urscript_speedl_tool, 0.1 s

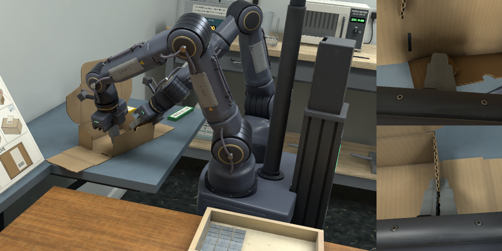R -131 587 1591, -59 73 36, 53 0 85, 2. L -170 572 1408, 18 94 29, 50 -34 80, 0. Base. Camera 617, 3 34 94, 100 -9 0

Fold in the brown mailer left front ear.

speedl(in_tool([0.000, 0.000, 0.000, 0.00, 0.00, 0.00]), a=5) # right
rq_move(254) # right
speedl(in_tool([0.114, -0.049, -0.029, 0.00, 0.00, 0.00]), a=5) # left
rq_move(255) # left
set_base([0.000, 0.000, 0.00])
